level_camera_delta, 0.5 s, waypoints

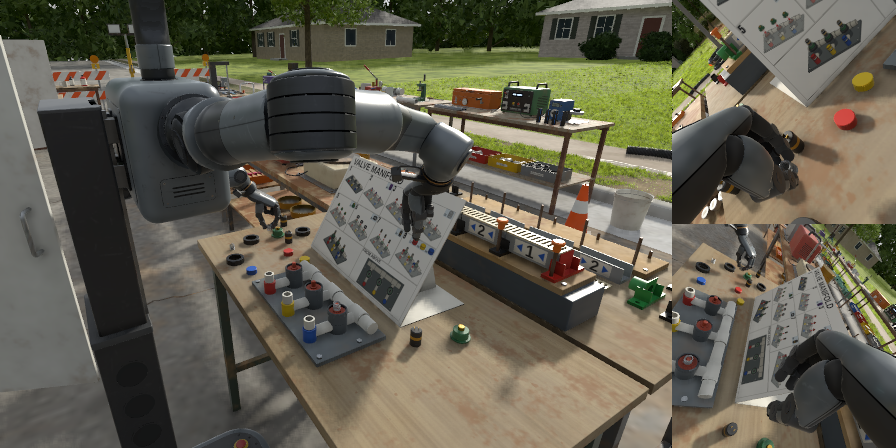R 165 358 816, 0 100 0, -10 0 100, 25, tips 17 26 124, 25 67 124, 6 67 125, -13 40 66. L -246 587 1383, 0 100 0, -96 0 -27, 10, tips 17 -34 124, 25 -62 124, 6 -60 125, -13 -41 60. Base. Camera 665, 0 39 92, 100 0 0

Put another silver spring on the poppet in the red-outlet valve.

R500500500500500500501t500499500i500499500m500500500r500500500 L544479385500531500490t500494498i500502499m500505498r500500499 B500500500
